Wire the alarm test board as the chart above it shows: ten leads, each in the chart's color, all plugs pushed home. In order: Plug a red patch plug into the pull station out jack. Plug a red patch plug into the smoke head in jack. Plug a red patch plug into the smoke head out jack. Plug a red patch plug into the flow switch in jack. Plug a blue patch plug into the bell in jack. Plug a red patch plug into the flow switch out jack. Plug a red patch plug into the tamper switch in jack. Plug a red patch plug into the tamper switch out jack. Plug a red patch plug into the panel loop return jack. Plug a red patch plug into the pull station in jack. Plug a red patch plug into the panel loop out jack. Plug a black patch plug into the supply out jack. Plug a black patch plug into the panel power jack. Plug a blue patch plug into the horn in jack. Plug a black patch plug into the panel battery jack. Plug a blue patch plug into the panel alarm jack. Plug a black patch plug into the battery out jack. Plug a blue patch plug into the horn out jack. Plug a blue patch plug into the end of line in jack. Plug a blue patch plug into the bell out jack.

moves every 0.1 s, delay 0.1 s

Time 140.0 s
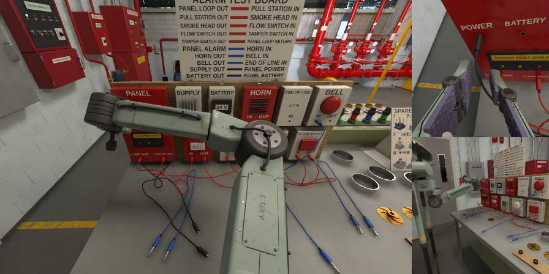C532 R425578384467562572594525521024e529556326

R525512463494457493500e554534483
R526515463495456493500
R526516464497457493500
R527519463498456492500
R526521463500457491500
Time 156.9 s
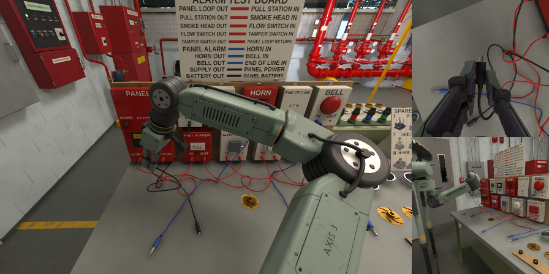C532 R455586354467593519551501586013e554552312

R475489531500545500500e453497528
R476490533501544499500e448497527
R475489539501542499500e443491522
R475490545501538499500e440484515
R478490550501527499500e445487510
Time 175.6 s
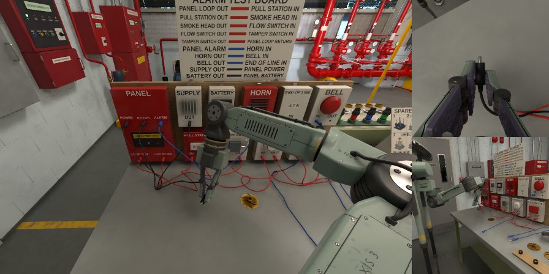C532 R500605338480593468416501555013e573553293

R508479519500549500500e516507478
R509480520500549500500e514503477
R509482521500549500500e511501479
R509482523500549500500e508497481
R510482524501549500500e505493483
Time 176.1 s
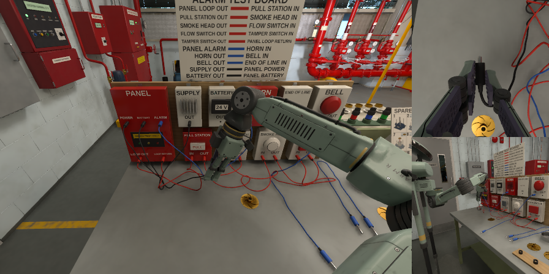C532 R504594348463593495490501599013e580555281

R511483525500549500500e502492488
R510484526500549500500e499493495
R510485528500549499500e497496504
R510485529500548499500e494498512
R510486531500549500500e490499520
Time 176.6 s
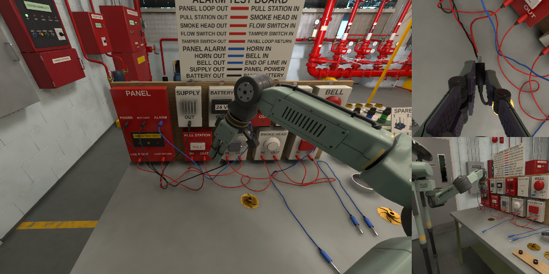C532 R511585364476593528576500566013e580552279

R510486536500549500500e484496528
R509486541500545499500e478495535
R508487550501535499500e473502543
R507490554501522499500
R504495546500510499500
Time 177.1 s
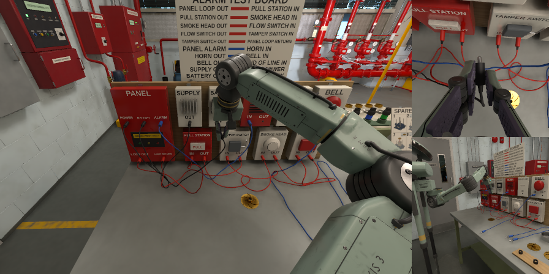C532 R515578387499593536600500503013e569552298

R501497533
R500499518
R500501506501500500500
hold
hold
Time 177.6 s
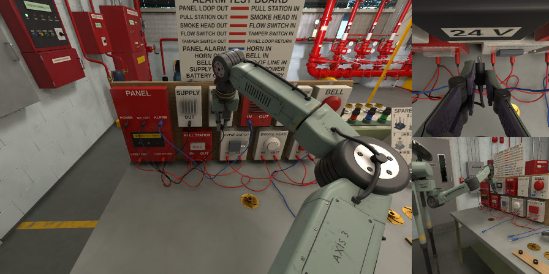C532 R516577396501593537600500499013e564552303

hold
hold
R501500506500501500500
R501499511
R500500512500501500500
R499500510
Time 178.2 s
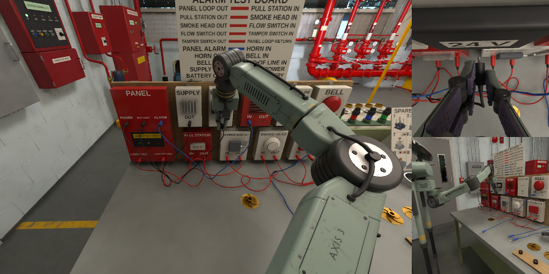C532 R516577398501593537600500498013e562552305

R500500509
R500500509
R500500508501500500500
R500500508504500500500e501499499
R500501506511499500500e514502488
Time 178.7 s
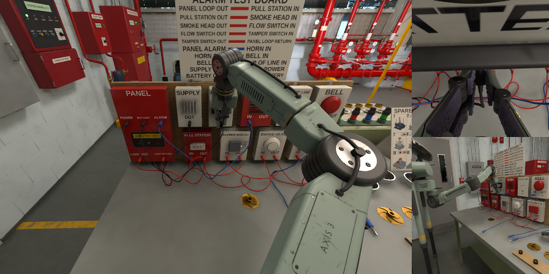C532 R516577403501593537600500498013e559552308

R500500504519498500500e526507478
R500500502524497500500
R500500500525497501500
R500500500525498501500
R500500500522499501500
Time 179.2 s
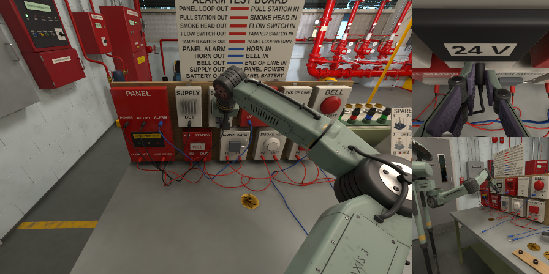C532 R516578403500572570600500501013e574559295

R499500503515500501500e512510487
R499501506
R500501507503499500500
R500501507
hold
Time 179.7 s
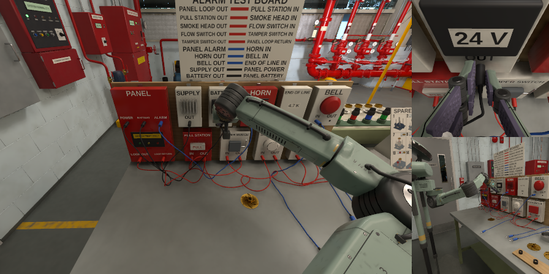C532 R516578402499563578600500502013e577561291

hold
R500501504502500500511
R499501502
R499501501
R500500496
R503496486
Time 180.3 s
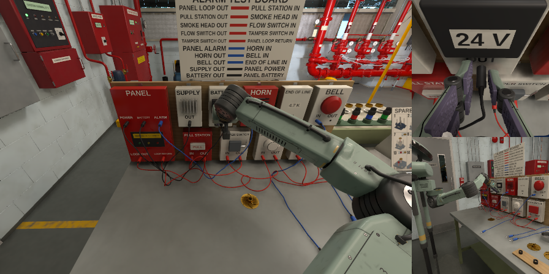C532 R515578402499562579600500502024e578562291

R507495475500502500500
R514497462498510500500e510488476
R520501454496519501500e506479475
R525506452494529501500e499473483
R528511454492537502500e493477497
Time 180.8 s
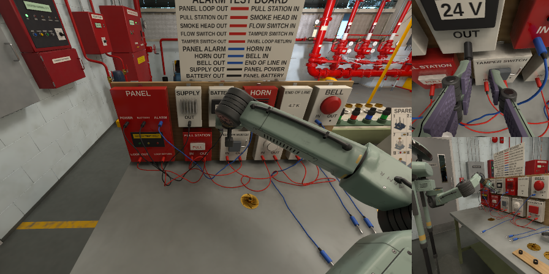C532 R521577388509563577599500489024e581558282

R530514457492540503500e491482504
R532516456492541504500e491485504
R535517456493541505500e493487501
R536518456493541506500e498492498
R537520458494539506500e502499495
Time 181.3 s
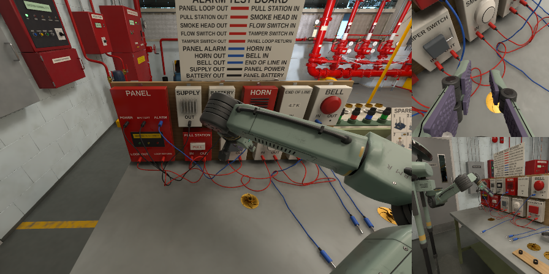C532 R538585362550574544565501424024e579549280

R537522458495538506500e504498488
R538524457497539507500e504490478
R538524458498539507500e504487474
R539526459499540508500e508498474
R537527461500539508500e512510475
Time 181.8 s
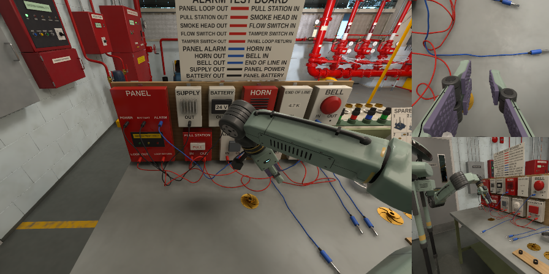C532 R556596343557582506509501400024e581546271

R536528462501539508500e512509471
R535528463502539508500e507501468
R534528465503540507500e508504465
R533531466504541506500e510513466
R530535469505535505500e511520466
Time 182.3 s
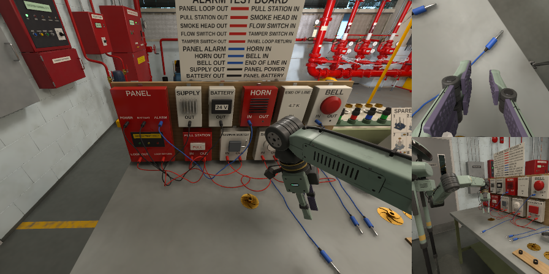C532 R574610323537589474441500419024e586549255

R527537471504528504500
R520533480503517502500
R511527489
R504515496
hold
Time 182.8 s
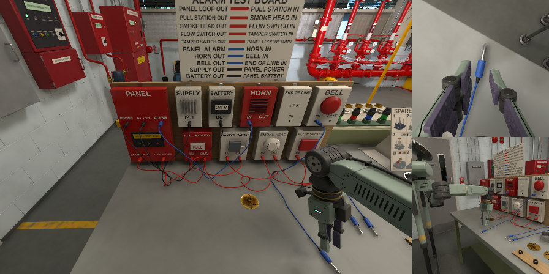C532 R586627311519593467413500450024e590560242

R500500500
hold
R500502500
R501511500499500499500
R501520499498500499500
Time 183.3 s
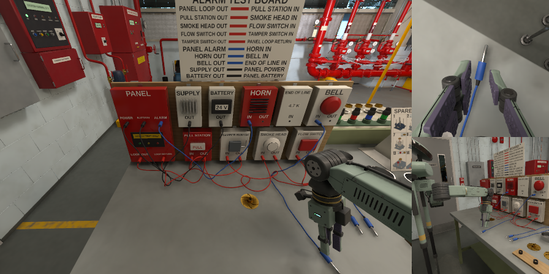C532 R586629310519593468414500450024e590561242

R501521499498500499500
R501515500e501504504
R500509500
R500504500
R500503500
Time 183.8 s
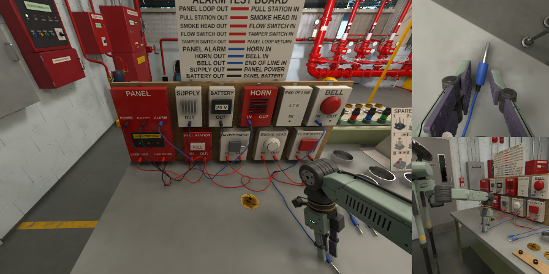C532 R587637310520592465414500450024e591563244

hold
R500503500500500501476
hold
hold
hold
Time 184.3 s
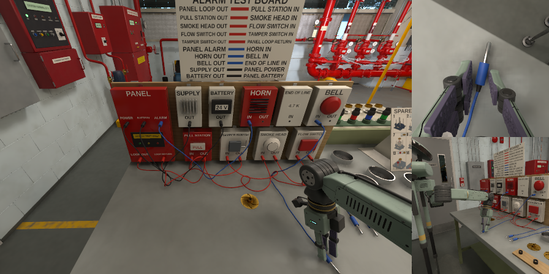C532 R587637310521592466413501450016e591564244

hold
hold
hold
hold
R500490498
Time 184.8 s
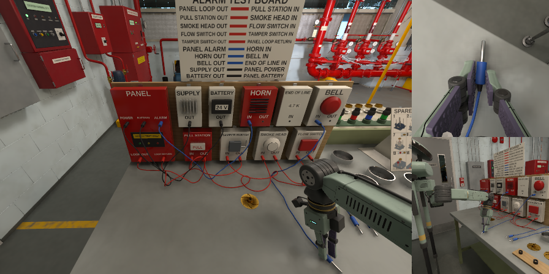C532 R587637310520592466413501450013e591564244

R501476497
R501457499500495500500
R500446503500487500500e491472495
R497447511500474500500e490472499
R494453517499463500500e492479499
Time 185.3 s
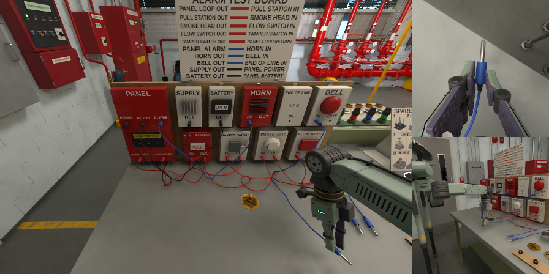C532 R587621310523592468418500443013e589556241

R491463522499456500500e495488500
R489469526500454500500e497493499
R488473530500454500500e500498500
R486475532500455501500e501502502
R485477534500455501500e502505505
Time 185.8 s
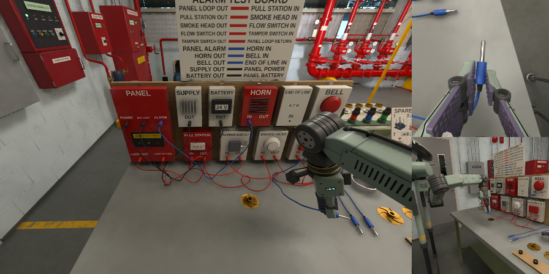C532 R582601322539592492480500402013e586549241

R484478536500454500500e503508508
R483479540500453500500e504510512
R482481542500454500500e504511517
R482482543500455501500e504513521
R482482544500455500500e503513526
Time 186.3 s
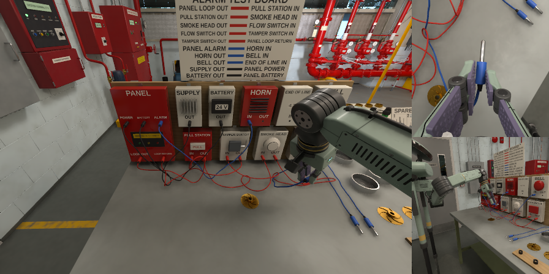C532 R574590342532592522558499418013e588553246

R483483544500456500500e502515530
R484484547500456500500e499513536
R484485552500459500500e494510543
R485486556501464500500e488504550
R487488559501474500500e482500554
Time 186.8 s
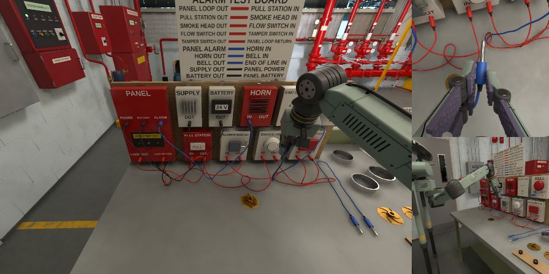C532 R564580369503593537600500491013e586559270

R490492556501486499500e478495551
R494495544501494499500e480495539
R497498531
R500499516
hold
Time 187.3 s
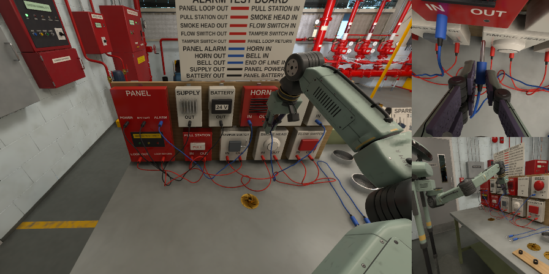C532 R561577392496593537599500511013e577558289

hold
hold
hold
hold
R500500505500501500500
R500501509
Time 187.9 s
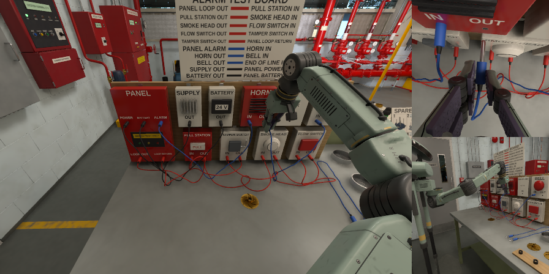C532 R561577393496593537599500510013e577558289

R499501510
R500500510
R500499509503501500500
R500500507507502500500
R500501504514504501500
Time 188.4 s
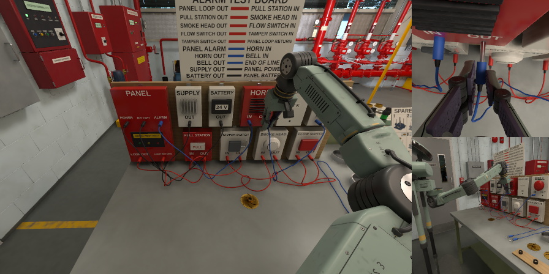C532 R561577398497592538600500509013e575558293

R501500502520505501500e523516470
R501500500523504502500
R500500500524503502500
R500501501522502501500
R499501502519501501500e513525476
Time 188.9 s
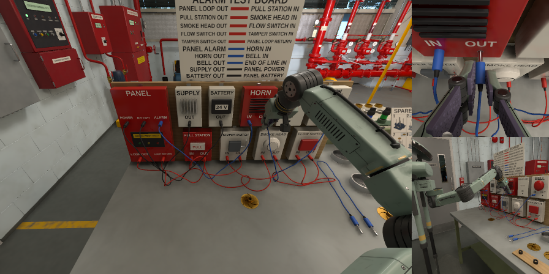C532 R561578398499572570600500501013e587571275

R498501506512500501500
R498502511
R498502515
R498503518
R499503515
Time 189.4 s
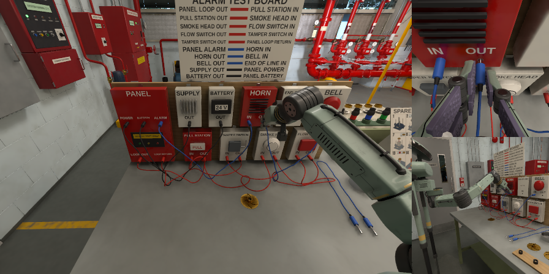C532 R561578401499562578600500501013e588575274

hold
hold
hold
R499502504501499500511
R499501502
R499501501
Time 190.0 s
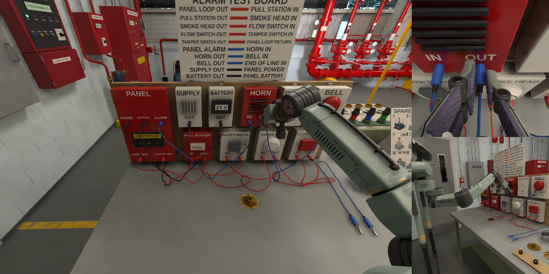C532 R561578403499562578600500501014e587574276

R501499496
R504497487e504498488
R507496477500503500500e507497478
R514497466498513500500e507488472
R519501462496525500500
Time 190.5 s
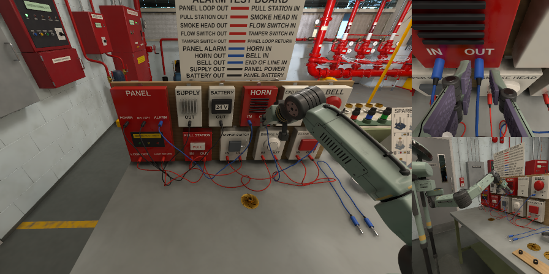C532 R562577398500562579600500500024e589574271

R523506464494535501500
R524509469493542502500e493468502
R526511473494545503500e489468513
R527513474494545504500e487473520
R529515474495545505500e487481524
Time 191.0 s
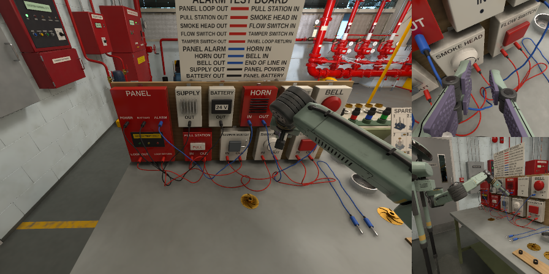C532 R573580381542568560582500442024e588561266

R530516474495545506500e488489525
R532518474496545506500e489495525
R532519475497544506500e489493521
R533520475499544507500e490492517
R533520475500544507500e491492514
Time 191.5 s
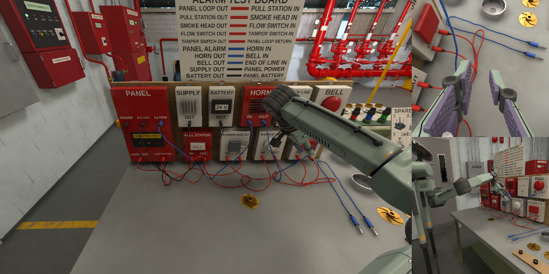C532 R589589367563577510515500401024e582556277

R534522475501544506500e494499513
R533522476501543506500e494501512
R532524477503543506500e496504511
R532523478504543505500e497506510
R530525479505543504500e499510509
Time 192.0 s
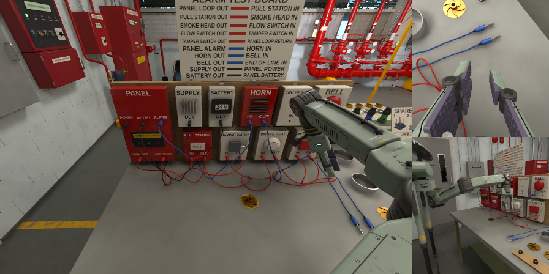C532 R606600354543584468440500420024e579555283

R530526479506544504500e500513508
R527525481507543502500e503517506
R526527481507543501500e504517506
R526532482506539501500e504519502
R524534484505531500500e506521499
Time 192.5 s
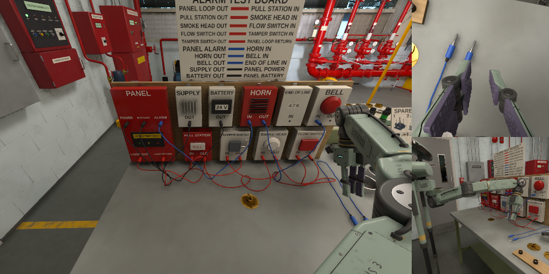C532 R623616342502591458400500494024e580564288

R518533488503519499500
R511528492
R504515498
R501505500
hold
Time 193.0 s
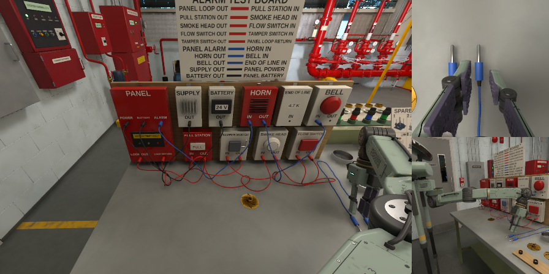C532 R629629338493592462402500517024e582571287

R500500500500500500500
hold
hold
R500507499500499500500
R501515497499498501500
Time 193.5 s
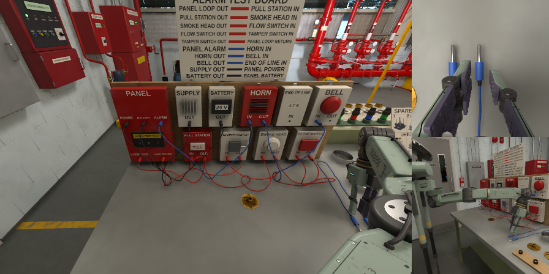C532 R629629338494592462402500517024e582572287

R501520497
R501519499
R500513500
R500506500
R500503500
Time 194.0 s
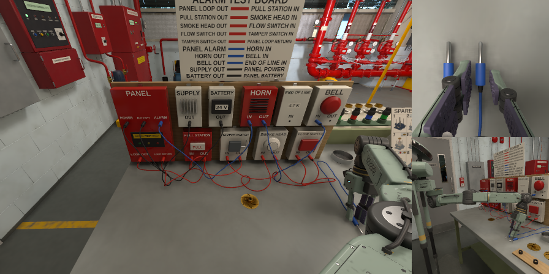C532 R630637337493592461401500516024e583575287

hold
R500503500500500500476
hold
hold
hold
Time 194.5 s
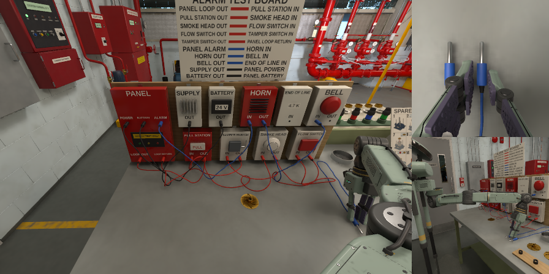C532 R630637337494592461401501516015e583575286

hold
hold
hold
hold
R498489499
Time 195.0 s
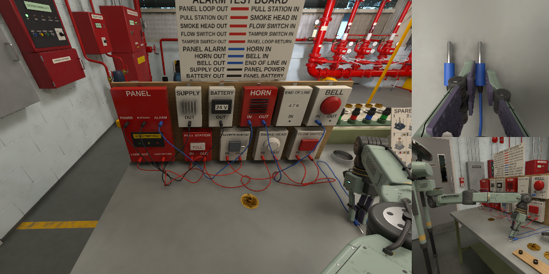C532 R630637337494592461401500516013e583575286

R497475497500499501500e500483494
R496456497500494500500e499471491
R493446499500486501500
R491448504500472502500
R490458507500460502500
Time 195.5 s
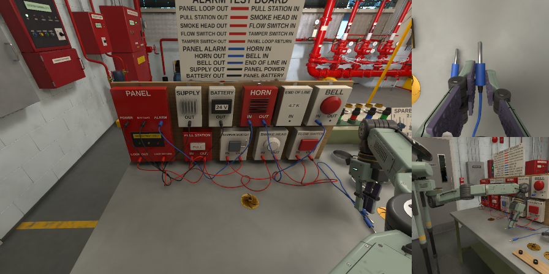C532 R627618336499592461400499501013e583565283

R488466510499454502500e498471483
R487472511499453502500e497471481
R486476514499453502500e498476482
R485477516499452502500e498479482
R483478517498452502500e499484482
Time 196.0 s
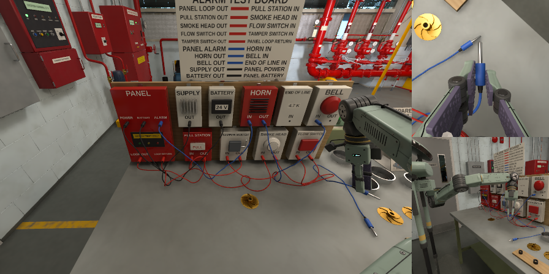C532 R620601343529592473439496421013e581549272

R481480518498452502500
R480482519498453502500e505500483
R480482520498453501500
R479483521498453500500e508510488
R478483523498452500500e508512491
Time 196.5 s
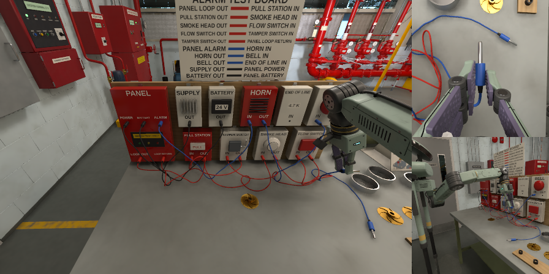C532 R610591354540592500520492402013e583548264

R478484523498452500500e506510493
R478485524498453499500e503506496
R478486525498453499500e503507500
R478486528498453499500e502508505
R478486532499454499500e501511514
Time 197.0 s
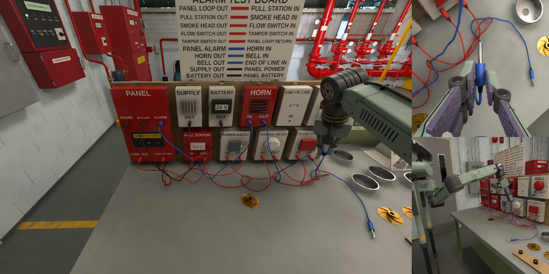C532 R598583367528592527587488452013e585552263

R478487538499456498500e497510525
R481488546500467499500e489503538
R484490551500479499500
R489494544
R494498532501497499500
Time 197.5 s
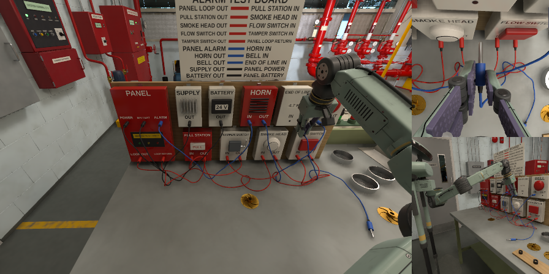C532 R589577389512592536599487501013e579554283

R499499516501500499500
R501500505
hold
hold
R500500504500500500500
R500499507
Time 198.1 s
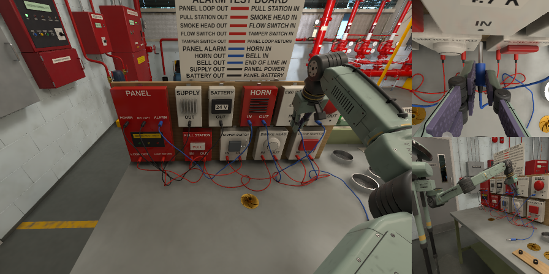C532 R589577394513592537599486501013e577554287

R500500510
R500500510
R500500509503499500500
R500500507507498500500
R500500504514498500500e519511475
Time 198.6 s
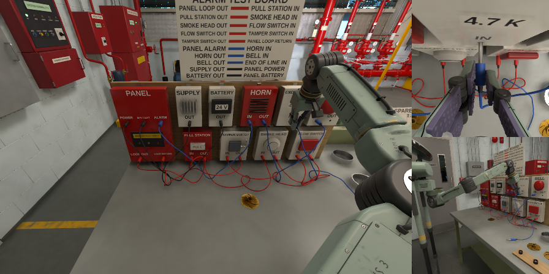C532 R589577399513591540599486501013e576555290

R500500502520497500500e526516463
R500500500523497501500
R500500500523496502500
R499500500521496501500
R499501502519497501500
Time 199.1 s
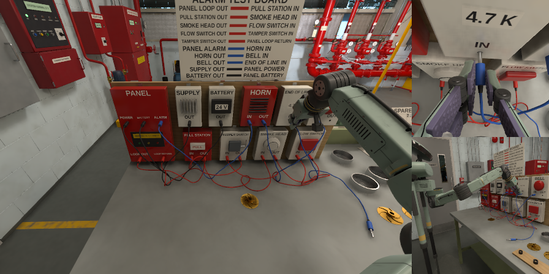C532 R589577399509571570599486501013e588568270

R498502506511498501500e506516489
R497501511
R497501515501499500500
R497502518
R498503515
